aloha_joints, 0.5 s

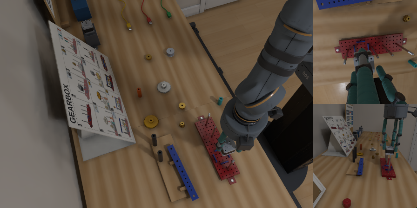R joints 32 -65 26 138 -7 19 -7, 406 51 133, -1 -1 -100, 60 -80 1, 51. Torso joints 825. Base. Camera 666 251 868, -12 -48 -87, -95 32 -5
[0.556, -1.129, 0.459, 2.415, -0.115, 0.323, -0.122, 0.40, 0.825, 0.000, 0.000, 0.000]

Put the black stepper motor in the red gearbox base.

[0.697, -1.301, 0.730, 2.319, -0.119, 0.121, 0.015, 0.33, 0.827, 0.000, 0.000, 0.000]
